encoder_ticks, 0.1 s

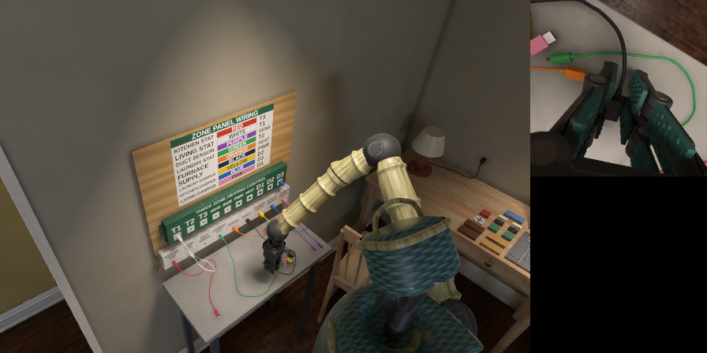R joints 124 5 38 113 -68 -35 48, 623 51 87, 5 3 -100, -54 84 0, 15. Torso joints 675. Camera -235 454 1332, 72 -29 -63, -34 -94 5
3459,2106,2476,3334,1277,1645,2598,15,675

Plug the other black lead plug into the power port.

3505,2148,2492,3359,1322,1606,2583,0,675
